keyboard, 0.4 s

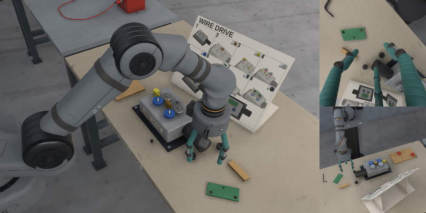R 154 775 587, 2 100 3, -91 3 -41, 90. Base. Camera 877, 1 70 71, 100 -2 0

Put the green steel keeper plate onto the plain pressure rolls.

> d45 f16 s65 k1 e5 j1
